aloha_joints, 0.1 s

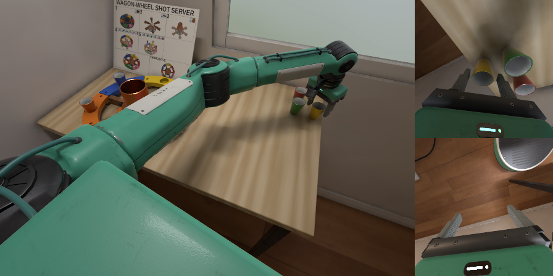R joints 30 117 -29 132 -70 78 -154, 337 -470 967, 0 0 -100, 0 100 0, 110. L joints 82 3 -79 50 73 -79 16, 787 -30 848, 21 -13 -97, 51 86 0, 64. Torso joints 532. Base. Head 32 50. Camera 120 38 1318, 54 34 -77, 52 -85 0
[1.428, 0.048, -1.376, 0.868, 1.274, -1.374, 0.275, 0.58, 0.530, 2.035, -0.508, 2.297, -1.224, 1.362, -2.685, 1.00, 0.532, 0.000, 0.000, 0.000, 0.550, 0.879]

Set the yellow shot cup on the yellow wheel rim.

[1.421, 0.049, -1.375, 0.867, 1.271, -1.367, 0.274, 0.24, 0.530, 2.035, -0.508, 2.298, -1.224, 1.362, -2.684, 1.00, 0.532, 0.000, 0.000, 0.000, 0.550, 0.879]
